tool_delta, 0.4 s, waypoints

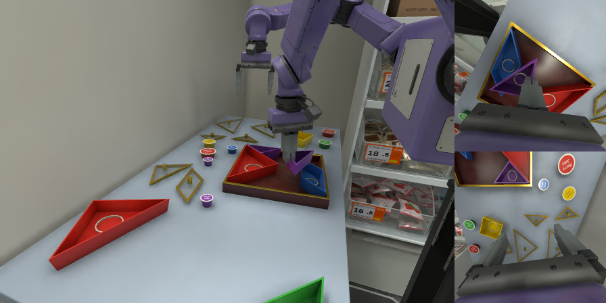R 94 155 880, 0 100 0, -100 0 10, 94. L 158 264 577, 9 100 0, -99 9 -12, 2. Base. Camera 355, 1 40 92, 100 -1 0

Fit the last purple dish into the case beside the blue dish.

R500500500 L467491511500495457498 B500500500
